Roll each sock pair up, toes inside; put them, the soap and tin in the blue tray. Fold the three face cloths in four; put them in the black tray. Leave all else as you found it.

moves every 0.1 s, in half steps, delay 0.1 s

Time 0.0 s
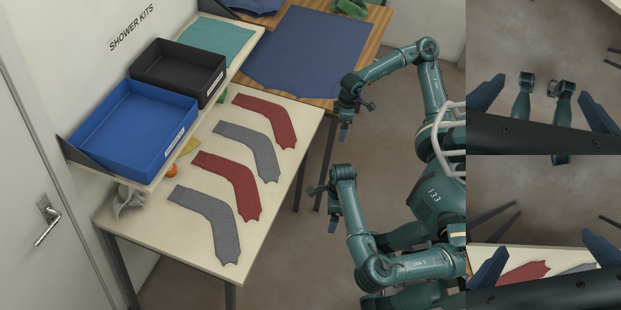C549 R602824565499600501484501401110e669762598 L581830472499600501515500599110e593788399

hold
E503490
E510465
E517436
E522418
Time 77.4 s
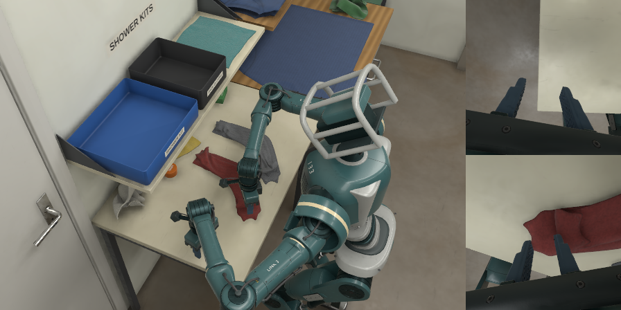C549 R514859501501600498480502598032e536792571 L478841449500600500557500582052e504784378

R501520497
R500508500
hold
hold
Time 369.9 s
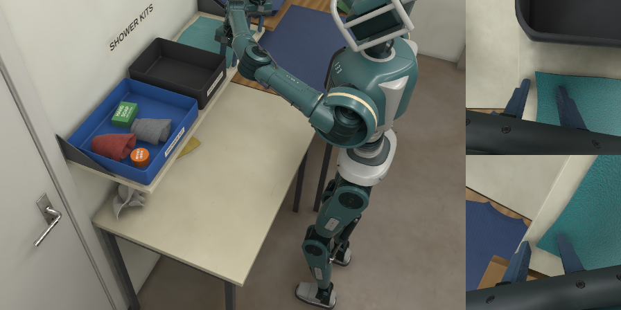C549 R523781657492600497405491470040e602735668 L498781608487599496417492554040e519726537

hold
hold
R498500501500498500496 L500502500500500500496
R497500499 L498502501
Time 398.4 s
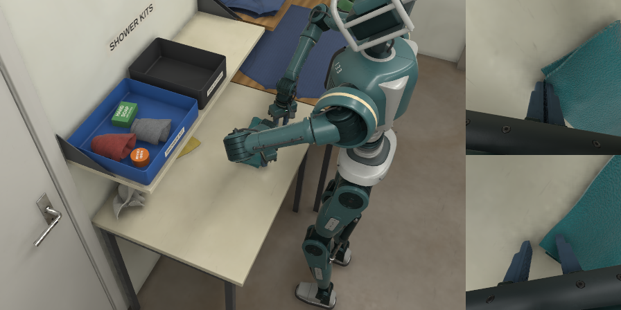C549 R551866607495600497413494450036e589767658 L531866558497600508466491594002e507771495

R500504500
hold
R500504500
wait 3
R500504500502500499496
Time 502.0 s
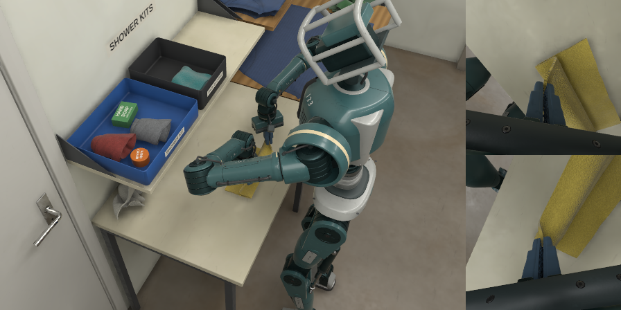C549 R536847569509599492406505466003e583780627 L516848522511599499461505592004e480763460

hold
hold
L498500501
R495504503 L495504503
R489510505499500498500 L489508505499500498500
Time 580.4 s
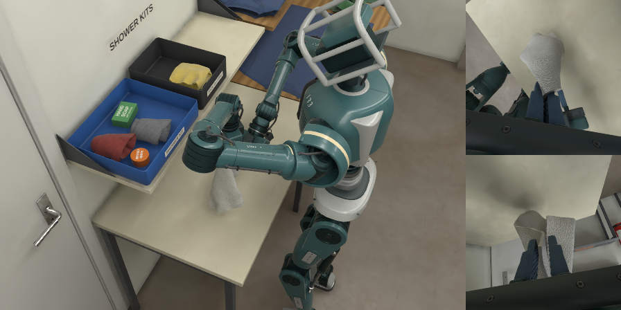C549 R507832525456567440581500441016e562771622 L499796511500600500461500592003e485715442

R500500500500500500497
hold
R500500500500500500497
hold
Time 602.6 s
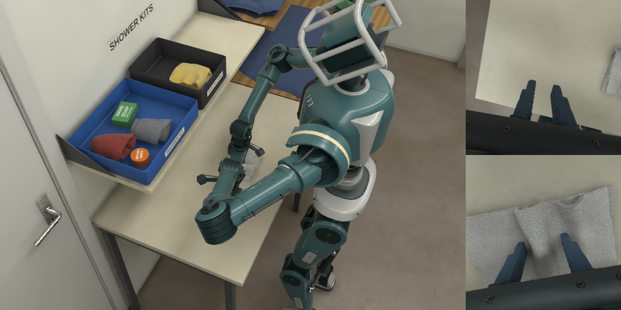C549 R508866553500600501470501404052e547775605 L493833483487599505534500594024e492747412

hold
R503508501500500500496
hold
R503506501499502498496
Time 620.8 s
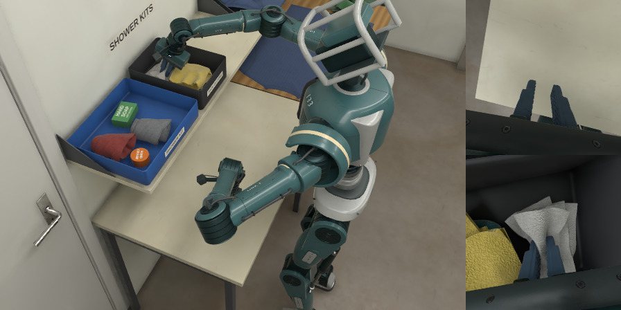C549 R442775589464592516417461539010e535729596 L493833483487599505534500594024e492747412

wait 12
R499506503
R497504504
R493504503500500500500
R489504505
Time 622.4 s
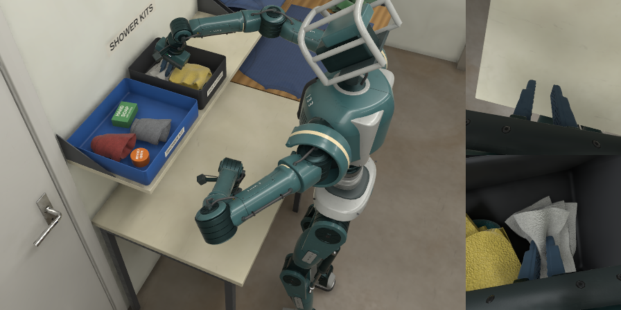C549 R442775589464592516417461539010e535729596 L493833483487599505534500594024e492747412

R487504506
R487504506501500502500
R487504506
R487504506
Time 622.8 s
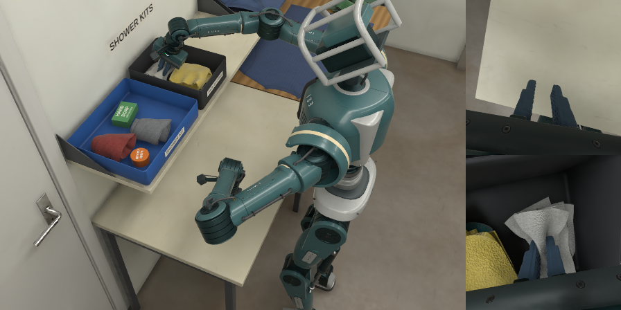C549 R440775590463592517417460539010e534730594 L493833483487599505534500594024e492747412

R487504506
R487502506501500502500
R487502506
R487504506
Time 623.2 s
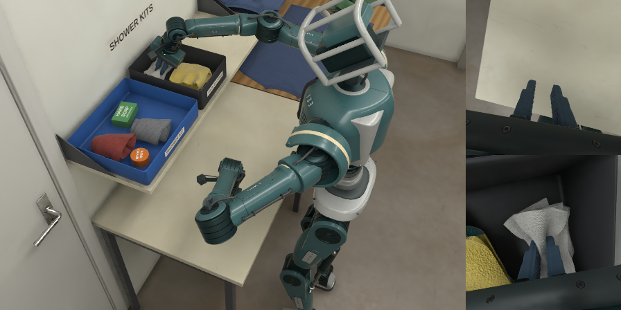C549 R438775591463591517417459538010e532731591 L493833483487599505534500594024e492747412

R489504505501500502500
R491504504
hold
R496502502
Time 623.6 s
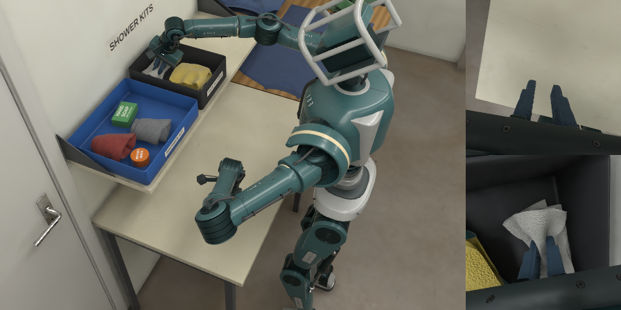C549 R435775592462591517418458538010e531732588 L493833483487599505534500594024e492747412

hold
hold
hold
R500496500501500502500
R500492500503500505500
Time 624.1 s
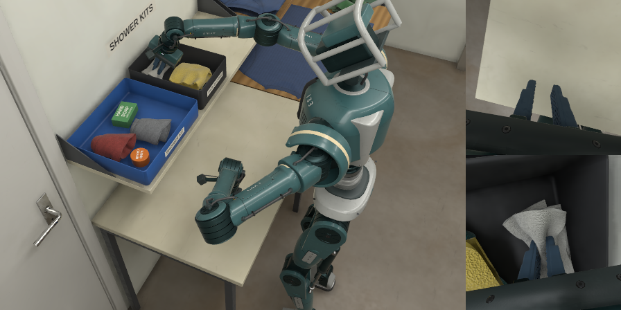C549 R435775592462591517418458538010e531732588 L493833483487599505534500594024e492747412

R499484503504500509500
R499478503507500510500
R503472501508500512500
R504472498506500513500
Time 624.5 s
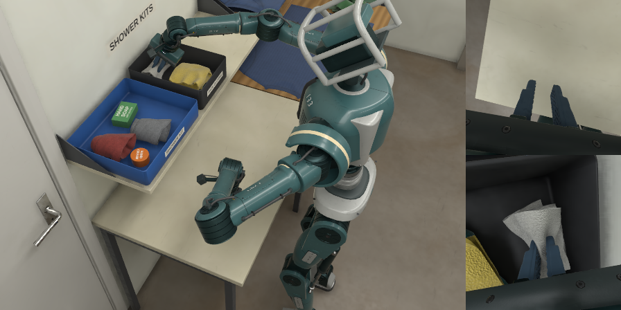C549 R435773592458588520420453537010e533729592 L493833483487599505534500594024e492747412

R507474497504500514500
R511478495506500513500
R513480494507500515500
R515482493506500513500
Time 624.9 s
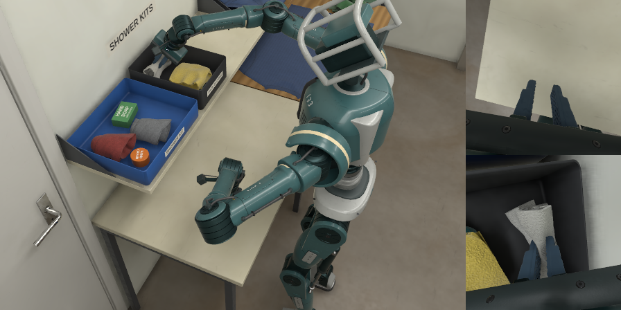C549 R437767592449583524425444534010e537726598 L493833483487599505534500594024e492747412

R518492492504500509500
R520500491
R518504492501500502500
R513504494
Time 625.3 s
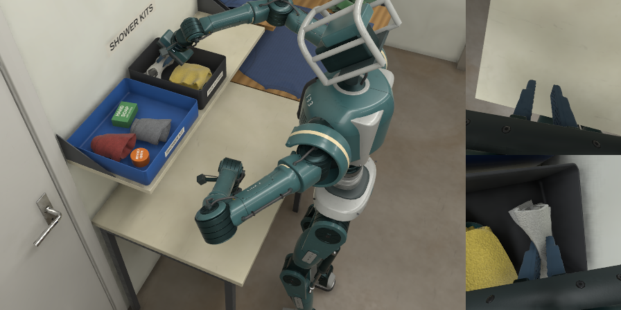C549 R440765590443578527429438533010e541723603 L493833483487599505534500594024e492747412

R507502497
hold
R500500500
R500500500501500502500
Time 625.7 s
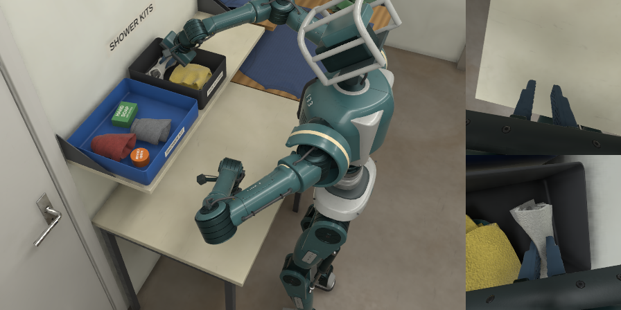C549 R442765589443578527429437533010e542723605 L493833483487599505534500594024e492747412

R500500500
hold
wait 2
R502502499498500496500
R504506498497500493500
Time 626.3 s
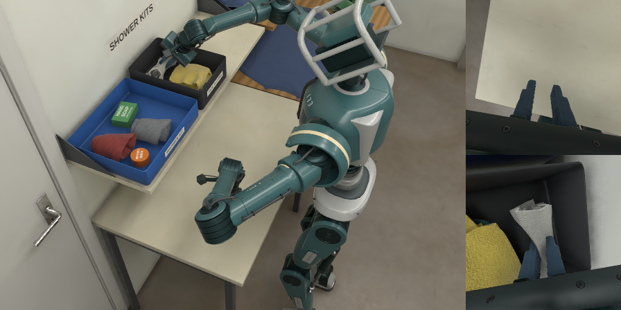C549 R442765589443578527430437532010e542723605 L493833483487599505534500594024e492747412

R505510496495500489500
R505512497494500487500
R507514497492498484500
R507514497492498484500
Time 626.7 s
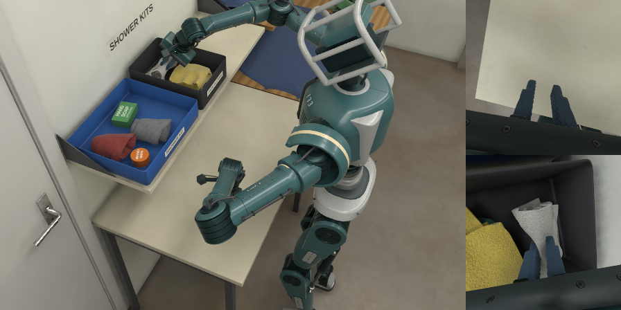C549 R443767589449582524425443535010e541723604 L493833483487599505534500594024e492747412

R505514497492500484500
R504516498492500484500
R501518497492500482500
R502516499492500484500
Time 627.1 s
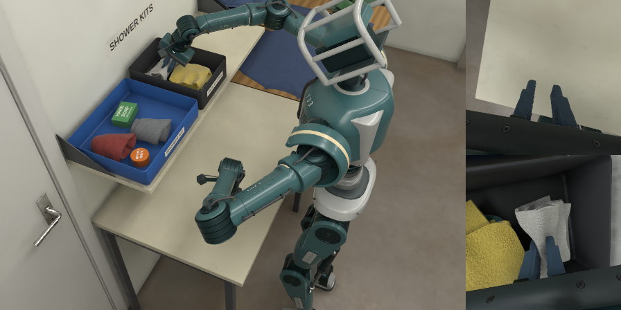C549 R444770588459589519419455537010e538725600 L493833483487599505534500594024e492747412

R502512499494500487500
R502508499496500491500
R501506497497500495500
R500502500
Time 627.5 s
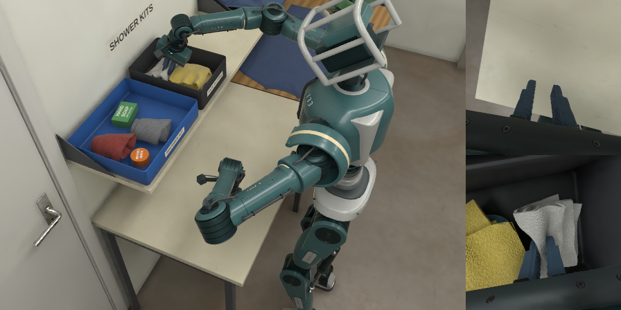C549 R445773588468594515415465539010e535727596 L493833483487599505534500594024e492747412

R500500500499500498500
hold
hold
hold
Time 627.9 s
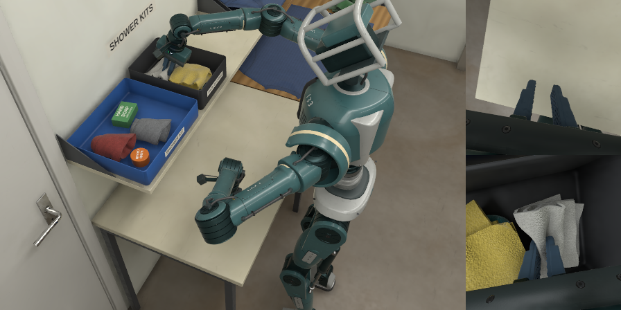C549 R445773588469594514415466539010e535728595 L493833483487599505534500594024e492747412

R499500503500500500516
R497500504
R495500503
R494500501
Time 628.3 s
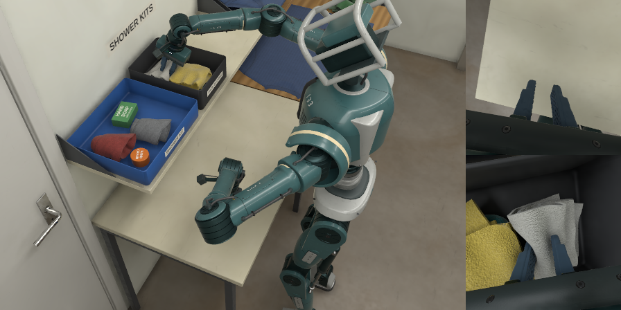C549 R444773588469594514415466539026e535728595 L493833483487599505534500594024e492747412

R495500503
R495500504503500501500
hold
R496498502
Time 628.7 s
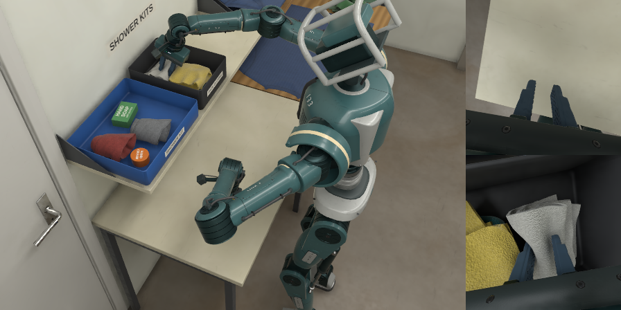C549 R443773589469594515415466539026e534728594 L493833483487599505534500594024e492747412

hold
hold
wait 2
R502494499
R504486498
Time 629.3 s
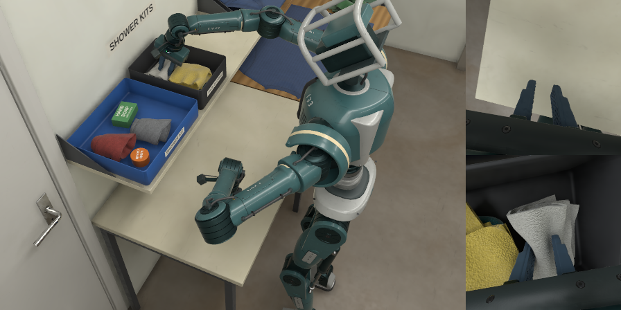C549 R443773589469594515415465539026e534728593 L493833483487599505534500594024e492747412

R505476497499502503500
R507472497
R507468497502500504500
R507468497502500504500
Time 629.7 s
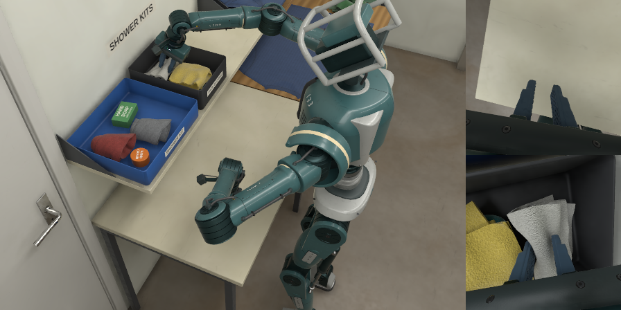C549 R444769588468593515415464540026e535726594 L493833483487599505534500594024e492747412

R507468497502500504500
R507468497502500504500
R507466497502500504500
R507468497502500504500
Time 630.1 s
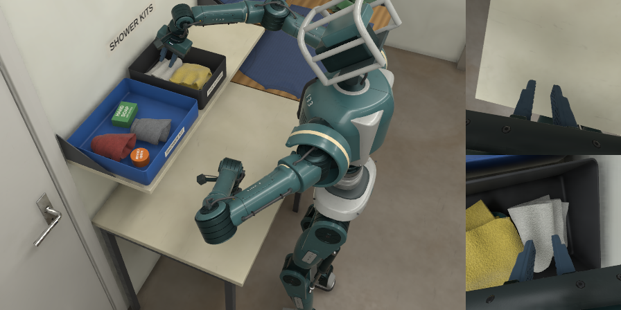C549 R445762587465592516416461539026e537722596 L493833483487599505534500594024e492747412

R507470497502500504500
R507470497502500504500
R507468497502500504500
R507468497502500504500
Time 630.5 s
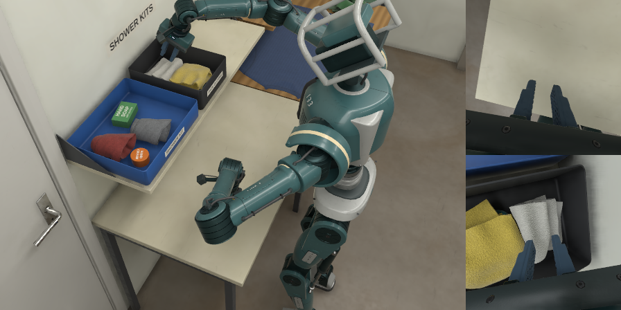C549 R447755587462591517418459539026e539719597 L493833483487599505534500594024e492747412

R505474497
R504482498501500502500
R502490499
hold
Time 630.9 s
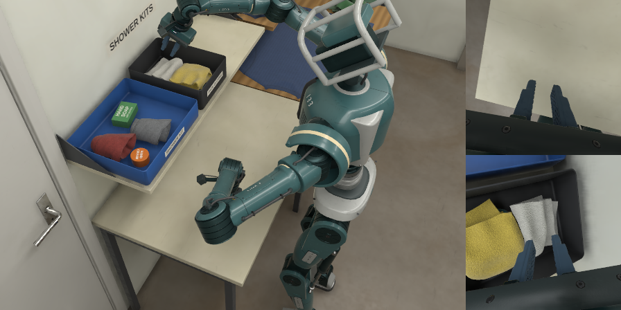C549 R448750586461590518418457538026e540716598 L493833483487599505534500594024e492747412

hold
hold
R502508499499500498510
R504514500498500496500
R505520502497500495500
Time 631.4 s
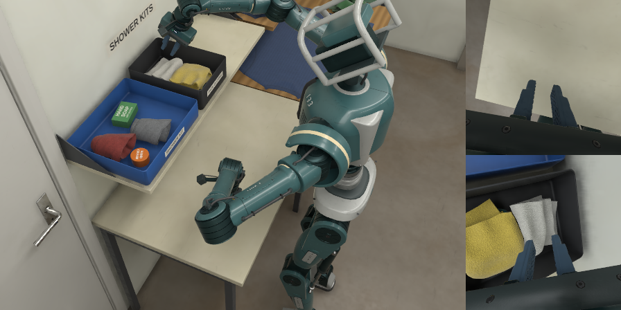C549 R448749586461590518418457538027e540716598 L493833483487599505534500594024e492747412

R505524502497500493500
R506528499496500491500
R508528498496498491500
R506528499497498493500
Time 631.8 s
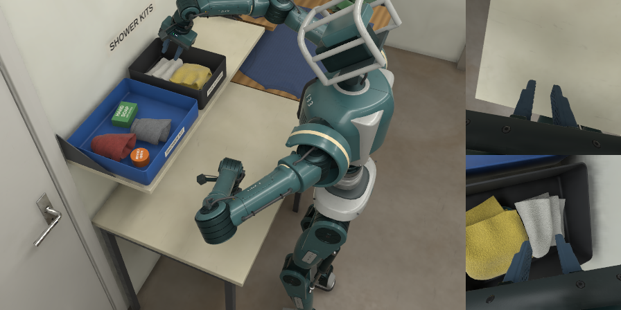C549 R450754586465592516416462539036e539718598 L493833483487599505534500594024e492747412

R507528501497500493500
R505528502497500493500
R503528501497500493500
R496526502497500493500
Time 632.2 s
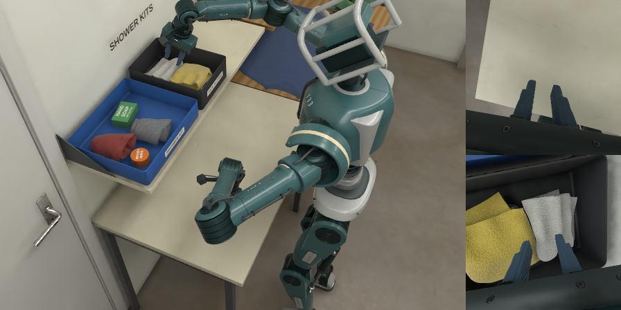C549 R451760586470595513414468540036e539721599 L493833483487599505534500594024e492747412

R493524503497500495500
R485520507497500495500
R480514509
R476510509499500498500
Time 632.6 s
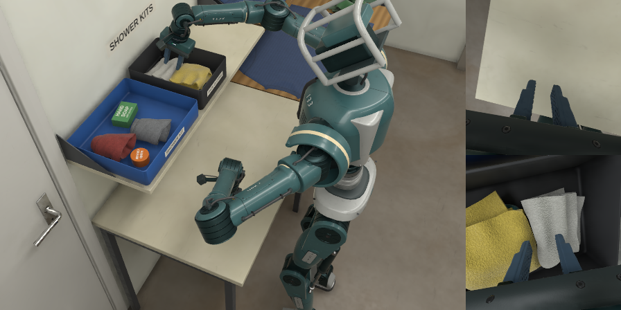C549 R450765587474596511413472540036e536724596 L493833483487599505534500594024e492747412

R476508509
R482506508
R487504506500500500500
R493502503
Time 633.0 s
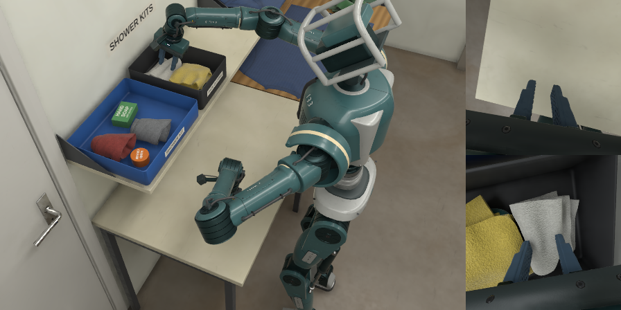C549 R445767589476597511412474540036e532726589 L493833483487599505534500594024e492747412

hold
hold
hold
R501502502
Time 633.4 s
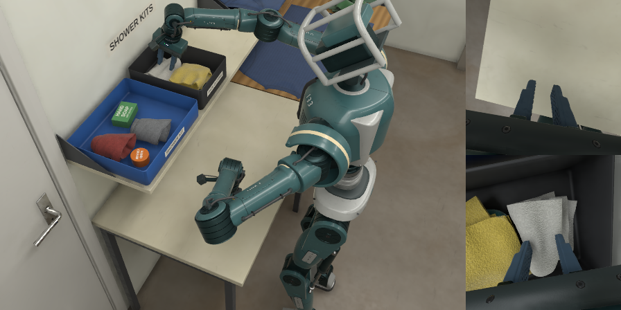C549 R444768589476597510412474540036e531727587 L493833483487599505534500594024e492747412

R500506500
R500510500
R500510500
R503510501
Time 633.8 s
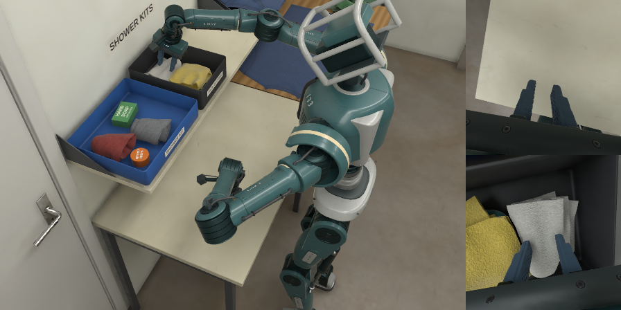C549 R444769589476597511412474540036e532727587 L493833483487599505534500594024e492747412

R503512501
R503512501
R501512497
R501512497
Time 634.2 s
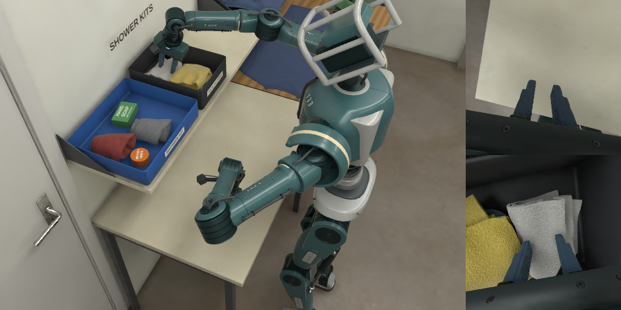C549 R445771590476597511412474540036e532728589 L493833483487599505534500594024e492747412

R502512499
R501512502
R501510502
R502510499501500497500
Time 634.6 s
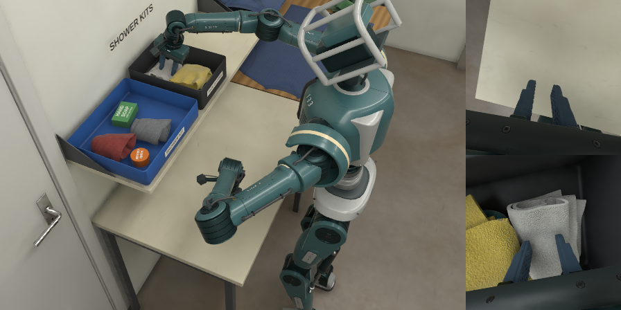C549 R445774589476597511412474540036e532729590 L493833483487599505534500594024e492747412

R502510499
hold
hold
R498502501500500500496
hold
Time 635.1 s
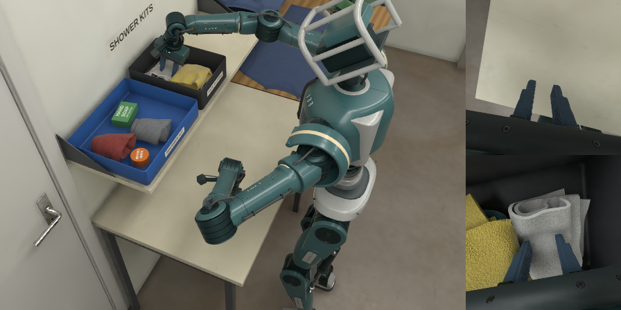C549 R445775589477597511412475540036e532730590 L493833483487599505534500594024e492747412

R499504498
R499506498501500502496
hold
R498504501500500500496
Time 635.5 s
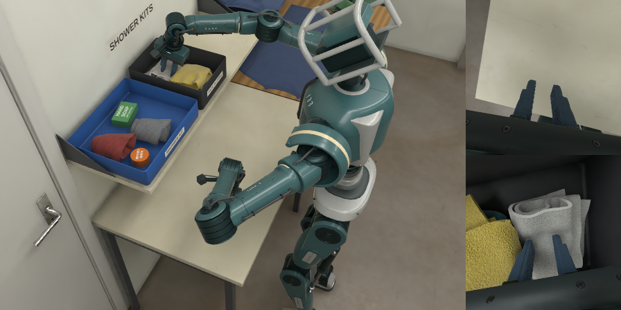C549 R445775589477597511412474540028e532730590 L493833483487599505534500594024e492747412

hold
R500504500500500500496
hold
R500502500498500501496
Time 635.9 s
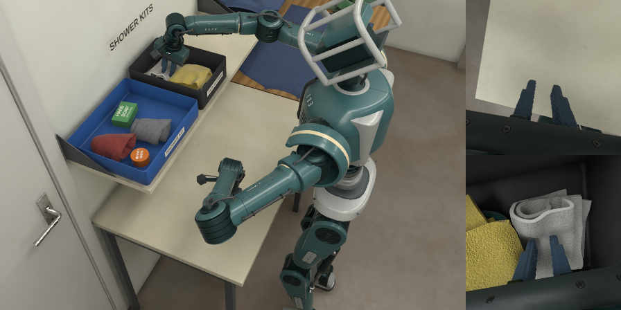C549 R445776589477597511412474540020e532730590 L493833483487599505534500594024e492747412

R500504500
R498504501500500500496
hold
R499504498500500500497
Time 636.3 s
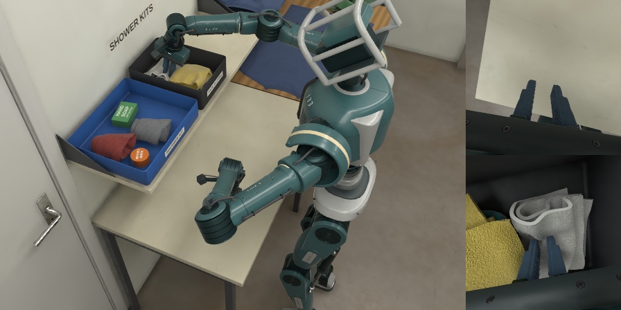C549 R445776589477597511412474540012e532730591 L493833483487599505534500594024e492747412

hold
R500504500500500500497
hold
R500504500
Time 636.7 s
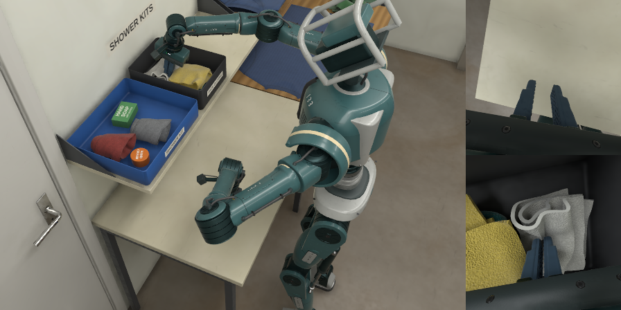C549 R445777589477597511412474540004e532730591 L493833483487599505534500594024e492747412

hold
R500504500500500500497
R498504501
R498506501
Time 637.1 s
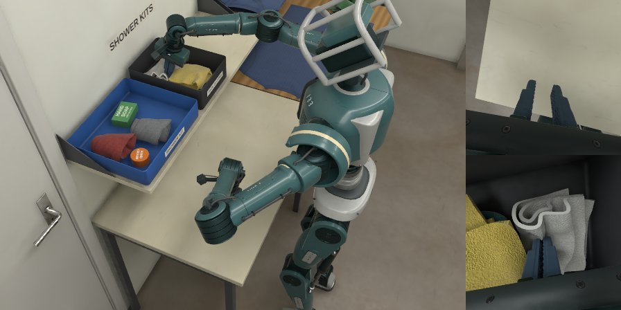C549 R445777589477597511412474540003e532731591 L493833483487599505534500594024e492747412

R500504500500502500505
R500504500
hold
R500506500
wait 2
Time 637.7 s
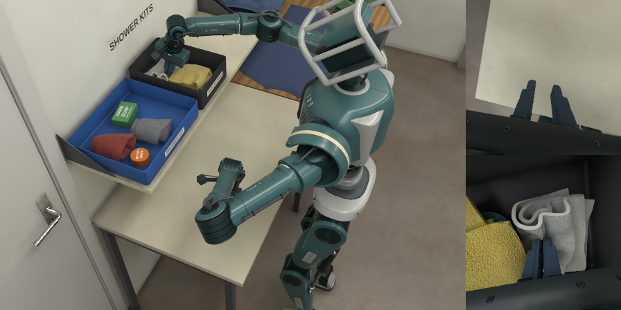C549 R445777589476596512413474541004e532731591 L493833483487599505534500594024e492747412

hold
hold
R498506501
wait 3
R500506500
hold
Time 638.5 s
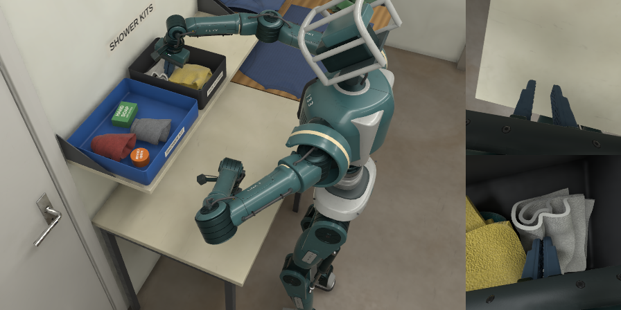C549 R445777589476597511412474541004e532731591 L493833483487599505534500594024e492747412

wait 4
R498506501
R496504502
R493504503501500502500
R489504505
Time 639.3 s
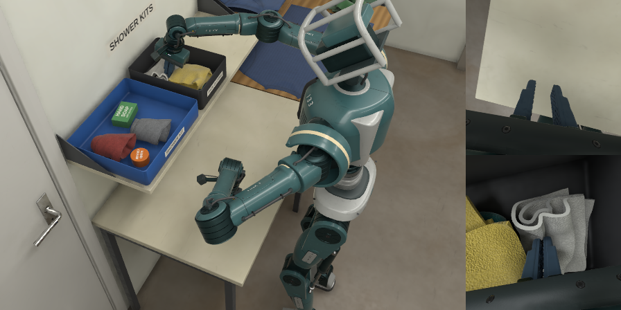C549 R445777589477597511412474541004e532731591 L493833483487599505534500594024e492747412

R487504506502498504500
R487504506502498504500
R485504507502500504500
R485504507500500504500
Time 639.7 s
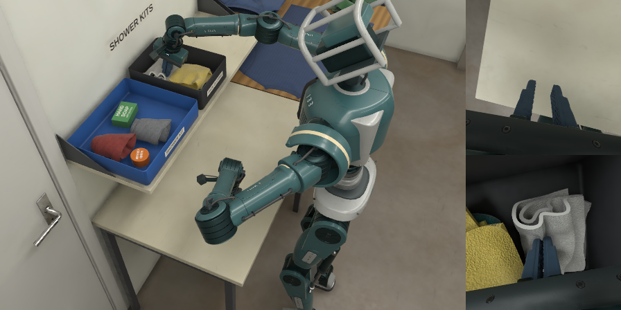C549 R443777590474596512413472540004e532731589 L493833483487599505534500594024e492747412

R487504506501500506500
R489502505
R491502504
R495504503
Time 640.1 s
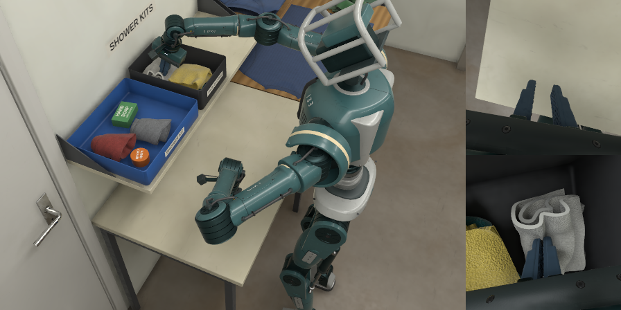C549 R441777591471595513414469540004e531732588 L493833483487599505534500594024e492747412

hold
R498504501501500502500
hold
hold
